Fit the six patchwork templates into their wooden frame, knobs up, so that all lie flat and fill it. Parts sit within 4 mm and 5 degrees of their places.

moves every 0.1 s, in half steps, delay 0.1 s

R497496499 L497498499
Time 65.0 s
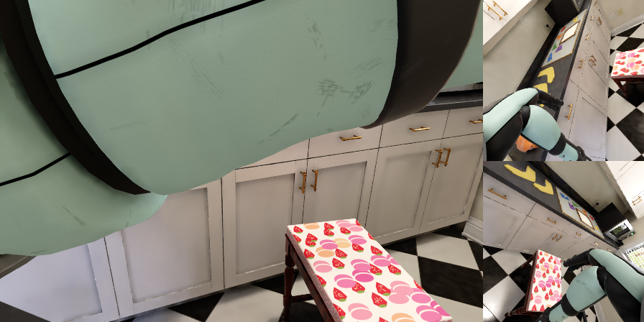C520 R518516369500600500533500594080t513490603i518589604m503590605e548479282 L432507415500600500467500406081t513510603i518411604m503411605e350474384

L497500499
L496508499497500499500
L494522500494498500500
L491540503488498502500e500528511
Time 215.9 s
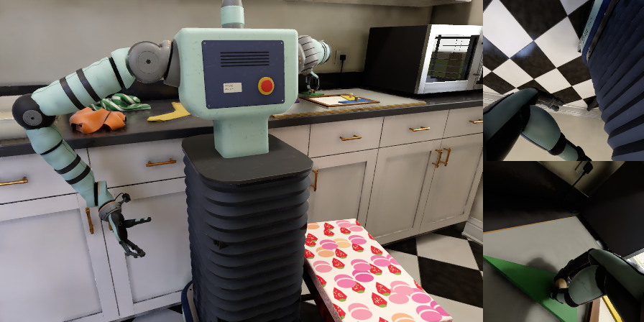C520 R592558670504600502586495551007t513529605i518550606m504549605e579508583 L432629438597503475515413547081t513510603i518411604m503411605e374538438

R516452478500490500500t501507498m500498499
R529456462500480500500
R545468442498468501500
R558482423499456503500t502508498i499494498
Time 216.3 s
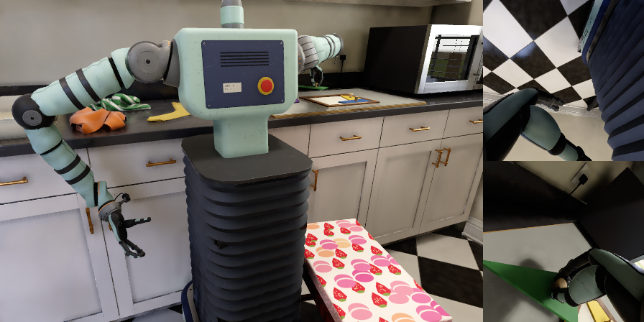C520 R596549664504600503579495561007t512530605i519550606m504549605e589501577 L432629438597503475515413547081t513510603i518411604m503411605e374538438

R565490412499448503500t502509497i499493498m500497499
R566494409499440503500
R551494427499440503500m500498499
R528494459499446503500
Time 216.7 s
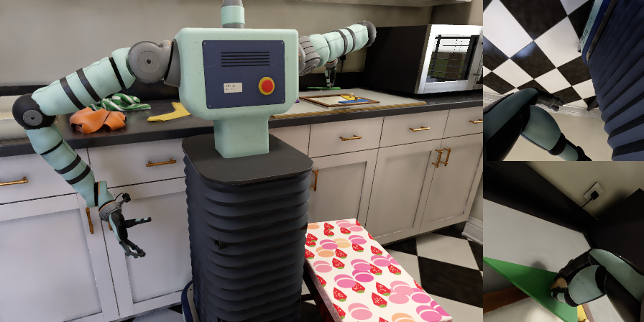C520 R610548646503600504548495588007t513530605i518551606m504548605e610492554 L433629438597504475515413547081t513510603i518411604m503411605e374538438

R512506485500458500500
R505522496500472500500
R501530497499484503500
R499530498
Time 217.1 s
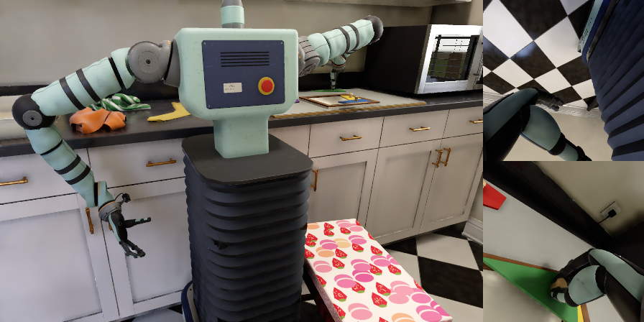C520 R612552643502600504522496597007t513530605i518551606m503548605e613488547 L432629438597503475515413547081t513510603i518411604m503411605e374538438

R501520497
hold
R499498496
hold
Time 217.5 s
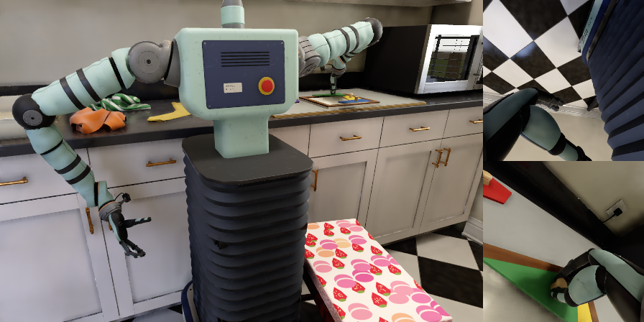C520 R612556643501600504521496598007t513530605i518551606m503548605e613489548 L432629438597504475515413547081t513510603i518411604m503411605e374538438

hold
R501498496504502499500
R498498494506506500500
R498498494
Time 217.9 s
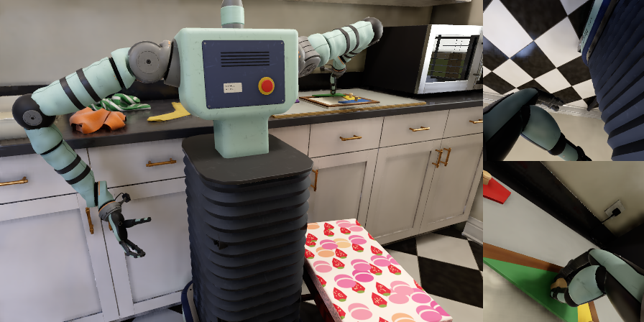C520 R612556642501600506522494597007t513530605i518551606m503548605e613489548 L432629438597503475515413547081t513510603i518411604m503411605e374538438

R501500496
R501504497500502500500
R499506498
R499504498
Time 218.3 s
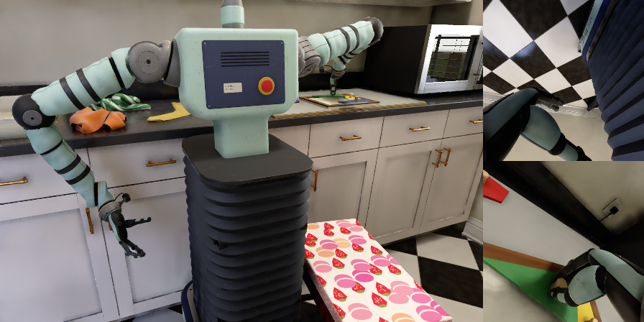C520 R612557642501600506524493597007t513530605i518551606m503548605e613489548 L432629438597503475515413547081t513510603i518411604m503411605e374538438

R499502498
R503500501
R503498503
R503498501
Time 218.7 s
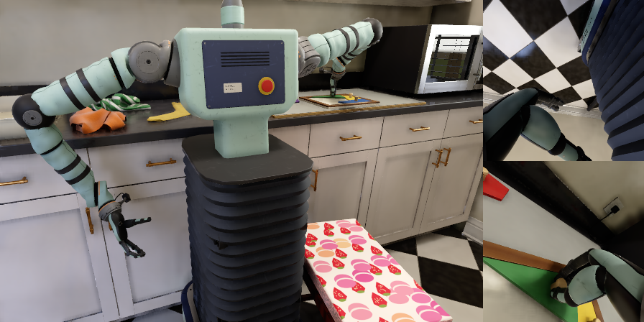C520 R613558643501600506524494597007t513530605i518551606m503548605e613489548 L432629438597503475515413547081t513510603i518411604m503411605e374538438

R502498499
R499500498
R499502498
hold
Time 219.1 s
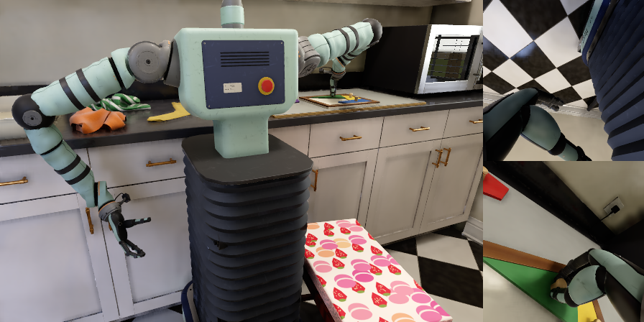C520 R612559643501600506524493597007t513530605i518550606m504548605e613490549 L432629438597503475515413547081t513510603i518411604m503411605e374538438

hold
Rt500507498i499495498
Rt500502500i500498500m500499500
R501496497t500499500i500501500m500501500
R501494497t500499500i500501500m500502500
Rt500498500i500502500m500502500
R499494498t500498500i500502500m500503500
R499494498t501494500i500505500m500506500
R499490498t501490499i500510499m500511500
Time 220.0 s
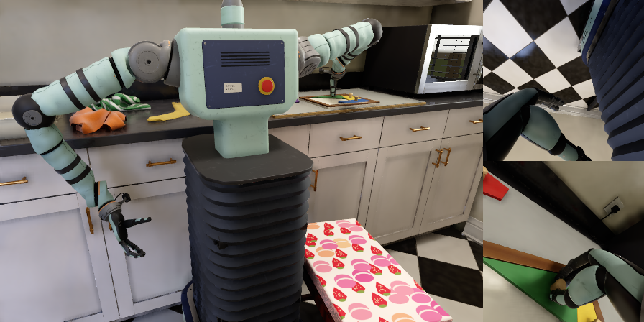C520 R613559643501600506524494597013t512526605i518553606m503551605e613490548 L432629438597503475515413547081t513510603i518411604m503411605e374538438

R499474498i500508499
R499460498
R495462498
R485470499500502500500
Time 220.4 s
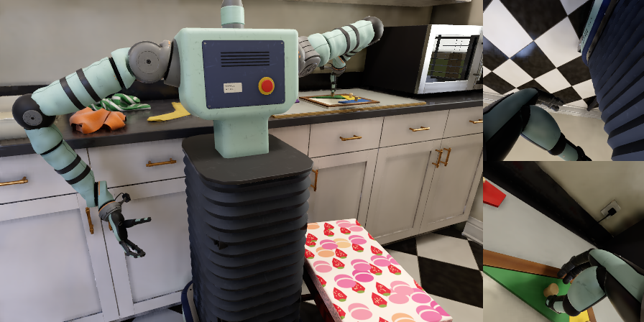C520 R612553643501600507524493597031t513518604i518562605m503561605e613488547 L432629438597503475515413547081t513510603i518411604m503411605e374538438

R462476500500504500500
R437484501500506500500
R411492499500510500500
R392494499500512500500
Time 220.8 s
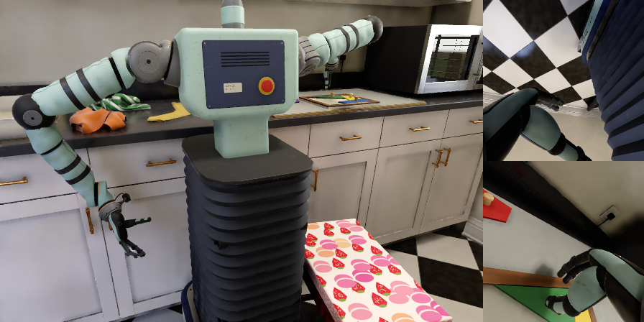C520 R602549643501600506528494596032t513517604i518562605m503561605e613488548 L432629438597503475515413547081t513510603i518411604m503411605e374538438

R381496499500512500500
R377498500498512501500
R375498501498512501500e462528562
R375498501498512501500e450524568
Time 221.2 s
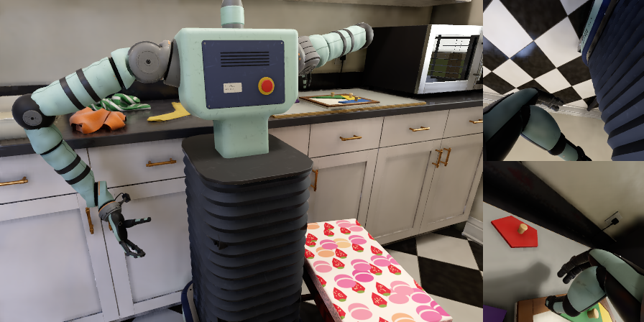C520 R575549644502600506538494593032t513517604i518562605m503561605e609493557 L432629438597503475515413547081t513510603i518411604m503411605e374538438

R377496500499514498500
R377498498500514500500
R377502498498512501500
R381508499498512501500
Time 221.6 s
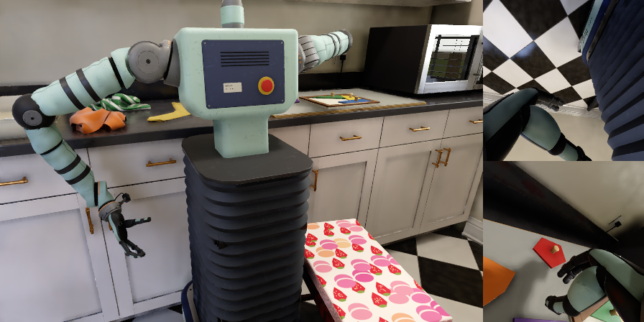C520 R547549644502600505547495588032t513517604i518562605m503561605e596498572 L432629438597503475515413547081t513510603i518411604m503411605e374538438

R394514501500510500500e408496553
R413516500500508500500e420478536
R442514499500506500500e440480523
R467512497500504500500e460490514
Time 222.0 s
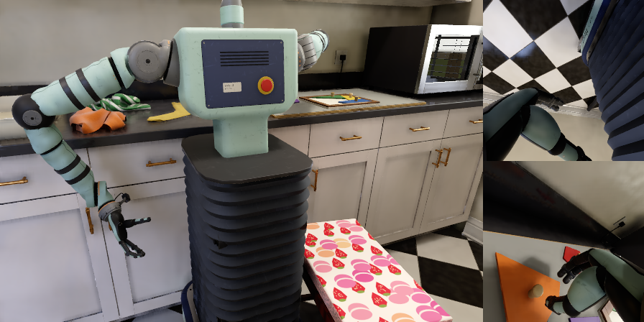C520 R525553644503600504553495584032t513517604i518562605m503561605e577497583 L432629438597503475515413547081t513510603i518411604m503411605e374538438

R487508498e481500507
Re494500502
hold
hold
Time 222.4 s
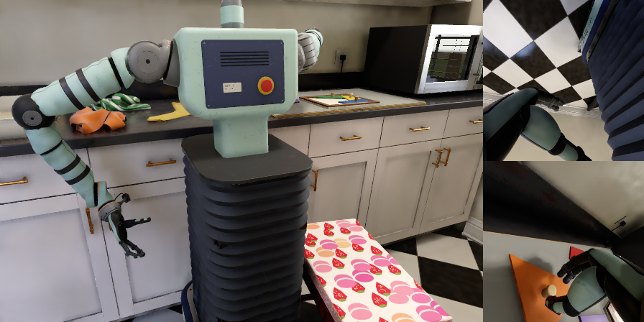C520 R522555644503600504554495584032t513517604i518562605m503561605e571496585 L432629438597503475515413547081t513510603i518411604m503411605e374538438

hold
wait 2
R504498499
hold
R502498499
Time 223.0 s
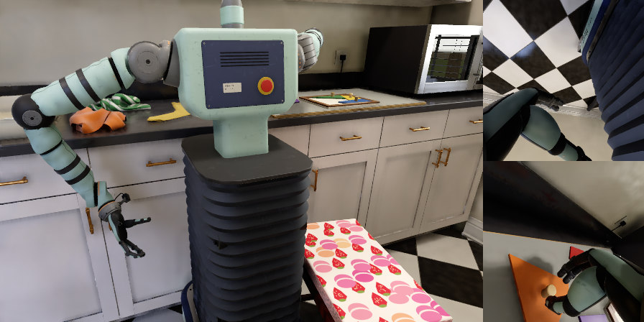C520 R522555644503600504554495584032t513517604i518562605m503561605e571496585 L432629438597503475515413547081t513510603i518411604m503411605e374538438

hold
hold
R501514497t500505500i499496500m500496500
R501530497501500502500e494504502
R502528499i500496500m500496500
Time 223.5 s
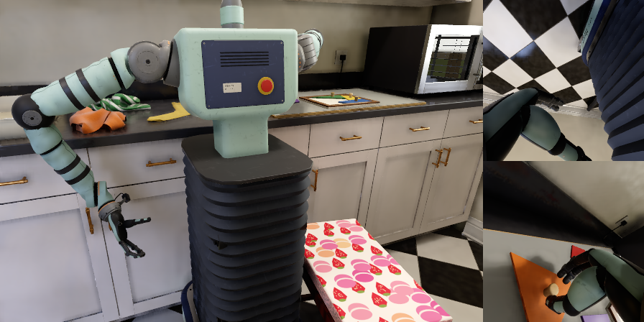C520 R522558644503600504554495584028t513519604i518560605m503559605e571497585 L432629438597503475515413547081t513510603i518411604m503411605e374538438

R502516499t500503500i500496500m500496500
R501508497t499503500i500496500m500496500
Ri500496500m500496500
Rt500503500i500496500m500496500
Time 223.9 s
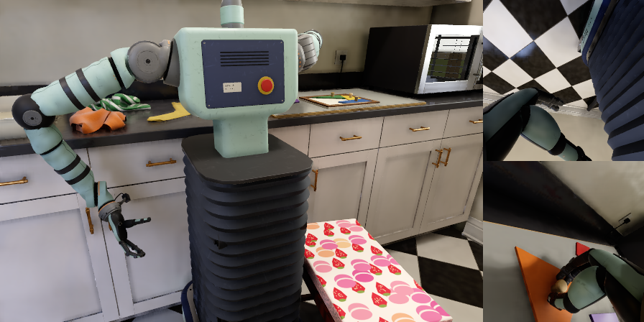C520 R522561644502600504554496584019t513523604i518555605m503555605e570498585 L432629438597503475515413547081t513510603i518411604m503411605e374538438

Rt500503500i500496500m500496500
Rt500503500i500496500m500495500
R504496499t500504500i500496500m500495500
R504486499t500504500i500496500m500495500
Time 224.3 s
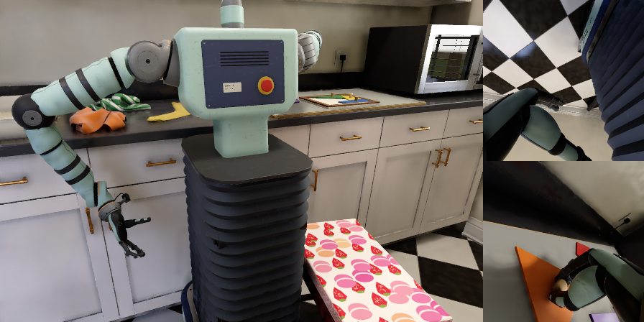C520 R522561644502600504554496584011t513526604i518550605m503549605e570498585 L432629438597503475515413547081t513510603i518411604m503411605e374538438

R501474497500502500500t500499500i500499500m500495500
R504460494500506500500t500501500i500499500m500500499
R511452490500512500500t500507498i500497499m500500499
R521454482500524500500t500507498
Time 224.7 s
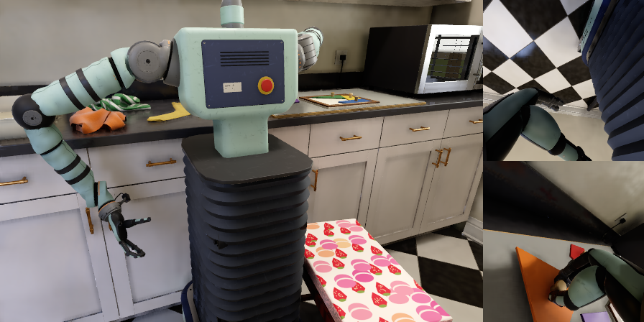C520 R523555644502600504557496582009t513526605i518549606m503547605e571495585 L432629438597503475515413547081t513510603i518411604m503411605e374538438

R531460474500538500500t500505499m500499500
R541474467500554500500i500496499m500498499e492468496
R550488461500566500500t501505499m500497499e493470498
R554494460499572498500t501506498i499495498e495486498
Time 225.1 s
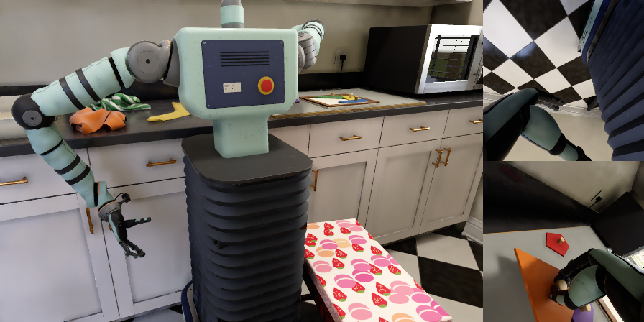C520 R530548638503600503581496559008t513527604i518549605m503547605e571488583 L432629438597503475515413547081t513510603i518411604m503411605e374538438

R556496459497574499500t501507498e497490497
R555498462498574501500e497486497
R552498467500574500500
R553498469499574498500
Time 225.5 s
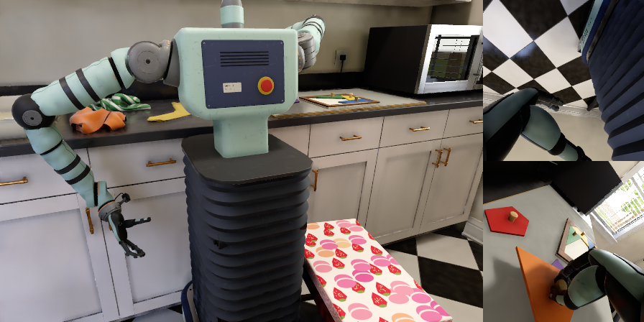C520 R542548630503600501600497507007t513527604i517548605m503546605e572485582 L432629438597503475515413547081t513510603i518411604m503411605e374538438

R551498470497572499500e506500498
R550498474497572499500e509502497
R549498477500574500500e516508497
R548498479500574500500
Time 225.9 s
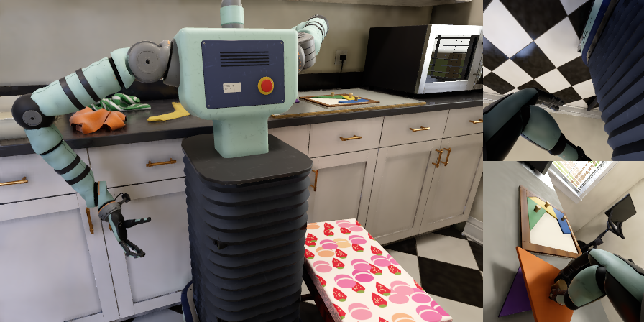C520 R553548623504600498588496453007t513527604i517548605m503546605e574485581 L432629438597503475515413547081t513510603i518411604m503411605e374538438

R548498481498572501500
R545500484498572501500
R544498487499572498500
R545498489499570498500
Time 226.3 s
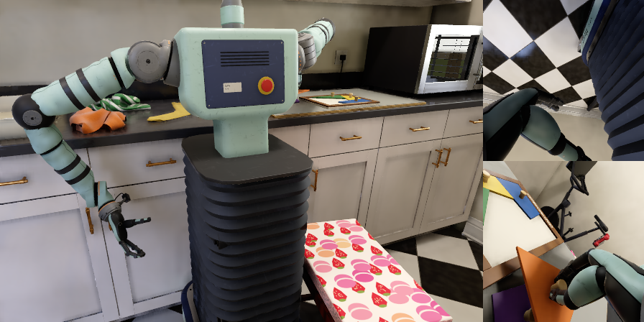C520 R563548620502600496549496413007t513527604i517548605m503546605e580487580 L432629438597503475515413547081t513510603i518411604m503411605e374538438

R544498491500570500500
R542496494500572500500
R541496496500572500500
R540498499500570500500
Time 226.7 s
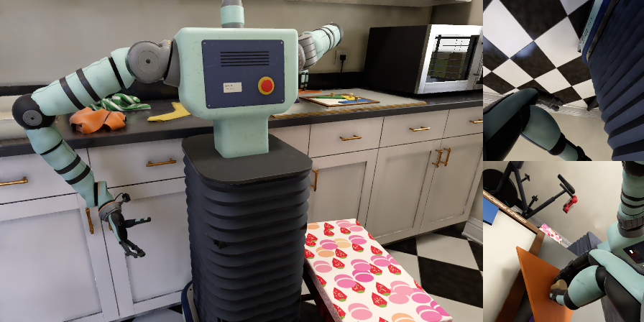C520 R572548619500600495495495400007t513527604i517548605m503546605e587492576 L432629438597503475515413547081t513510603i518411604m503411605e374538438

R536498500501570502500
R537498502500572500500
R538498506500572500500e531510474
R535496509502570499500
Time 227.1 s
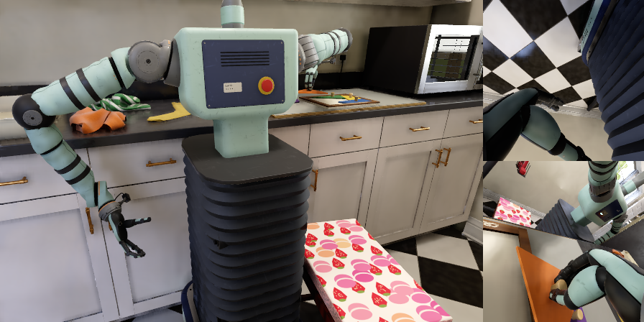C520 R580548619497600496443495418007t513527604i517548605m503546605e595496572 L432629438597503475515413547081t513510603i518411604m503411605e374538438

R534496512502570499500
R532496512500572500500
R531496515500572500500
R529496515503566501500t500507498
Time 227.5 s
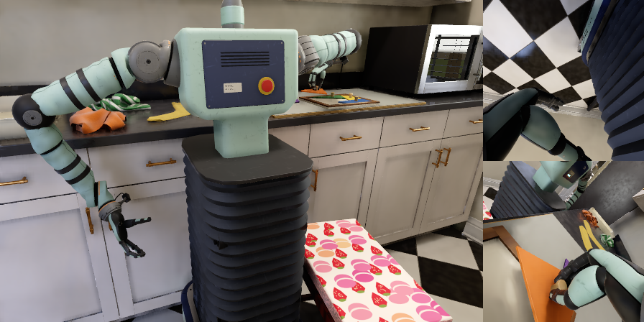C520 R588548623496600498408496460007t513527604i517548605m503546605e602498566 L432629438597503475515413547081t513510603i518411604m503411605e374538438

R524496515503558501500
R517498513500544500500
R509500507500526500500
R503514503502512499500
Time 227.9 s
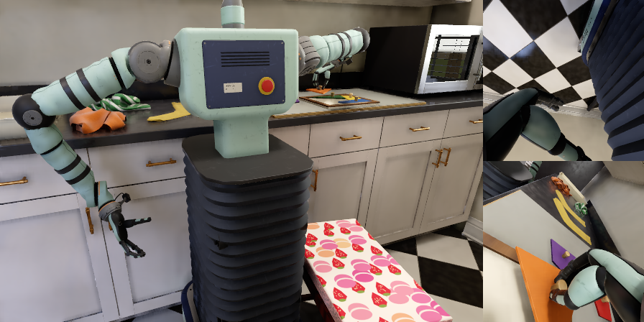C520 R593548626495600499400495498007t513528604i517548605m503546605e607497560 L432629438597504475515413547081t513510603i518411604m503411605e374538438

R502528499
R501530497
R499526496
R499514496
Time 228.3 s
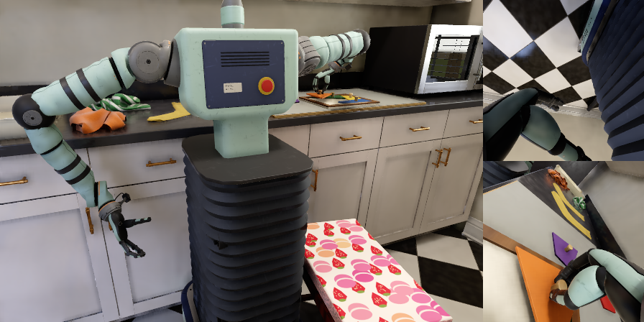C520 R593555627495600500400495502007t513528604i517548605m503547605e608498559 L432629438597503475515413547081t513510603i518411604m503411605e374538438

R499502498
hold
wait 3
R499496496
R497496497
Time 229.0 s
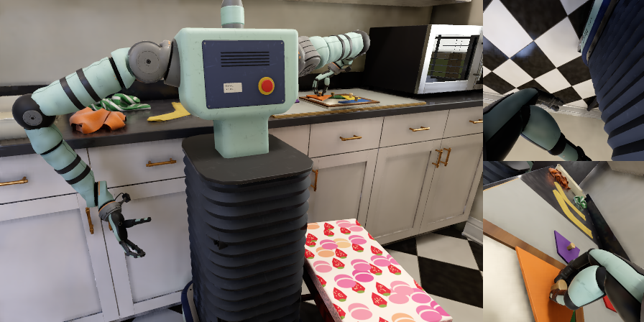C520 R593556627496600500400496501007t513528604i517548605m503547605e608499560 L432629438597503475515413547081t513510603i518411604m503411605e374538438

hold
hold
hold
R499498498501500502500
R501502496499498503500
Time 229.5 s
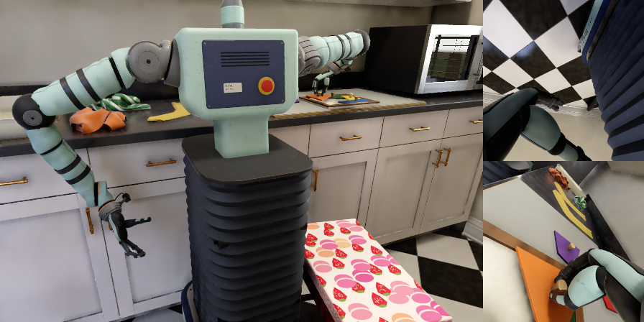C520 R593556627495600500400495501007t513528604i517548605m503547605e608499559 L432629438597503475515413547081t513510603i518411604m503411605e374538438

R501506496
R499506498
R499504498
R499502498
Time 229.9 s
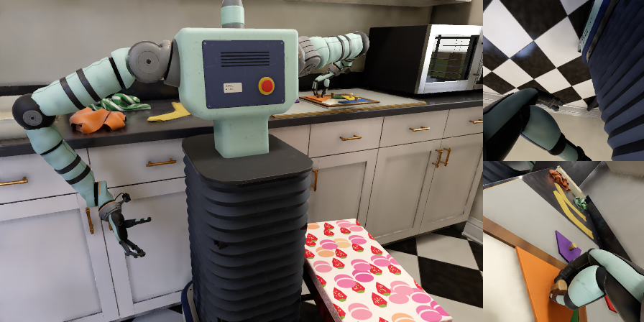C520 R592558627494600500400494500007t513528604i517548605m503547605e607500560 L432629438597503475515413547081t513510603i518411604m503411605e374538438

R496500499
R494498500
R494498500
hold
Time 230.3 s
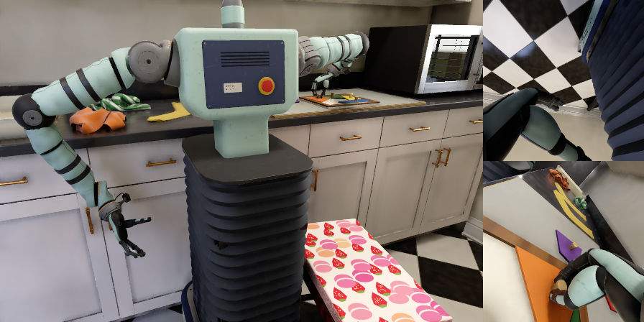C520 R592559627494600499400494501007t513527604i517548605m503546605e607500560 L432629438597504475515413547081t513510603i518411604m503411605e374538438

R497500499
R499502498
hold
hold
